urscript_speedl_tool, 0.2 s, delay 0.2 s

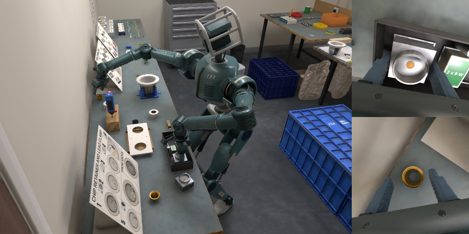R -535 898 1609, -36 91 23, 54 0 84, 61. L 19 931 985, 0 100 0, -22 0 98, 63. Base. Camera 971, 0 57 82, 100 0 0

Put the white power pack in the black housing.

speedl(in_tool([0.000, 0.000, 0.000, 0.00, 0.00, 0.00]), a=5) # right
rq_move(113) # right
speedl(in_tool([0.000, 0.000, 0.000, 0.00, 0.00, 0.00]), a=5) # left
rq_move(73) # left
set_base([0.000, 0.000, 0.00])
